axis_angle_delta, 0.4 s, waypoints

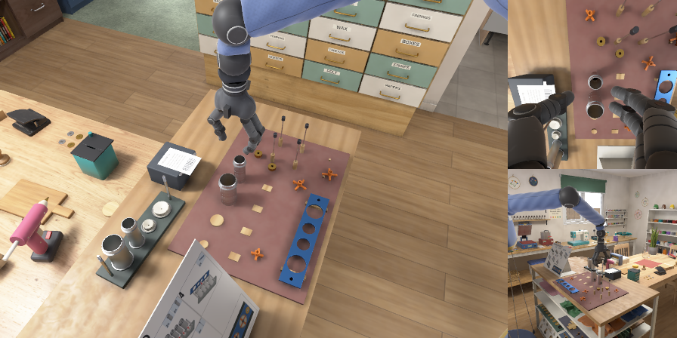R 850 -283 196, 0 0 -100, -96 -27 0, 62, tips 0 -43 177, 15 42 178, -15 41 178. Base. Camera 366 212 909, 41 -49 -77, -75 -66 2

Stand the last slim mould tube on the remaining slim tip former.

position: -0.3 -0.6 -9.0; rotation: -0.41 -0.89 0.18 0.3; gripper: 6.3; thumb: 0.0 0.0 0.0; index: 0.0 0.0 0.0; middle: 0.0 0.1 0.0
base: 0.0 0.0 0.0
